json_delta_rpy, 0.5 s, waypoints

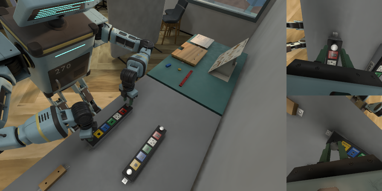R 448 -183 94, 0 0 -100, -73 69 0, 24. L 447 112 104, 0 0 -100, 100 -9 0, 40. Base. Camera 811 -338 805, -34 58 -74, 80 59 10

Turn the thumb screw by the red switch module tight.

{"right": {"position": {"x": 0.2, "y": -0.2, "z": -2.9}, "grip": 0.00}, "left": {"position": {"x": 0.1, "y": -2.4, "z": -11.5}, "rotation": {"roll": -0.1, "pitch": -0.1, "yaw": -0.1}}, "base": {"forward": -0.3, "left": 0.2, "turn_left": 0.0}}
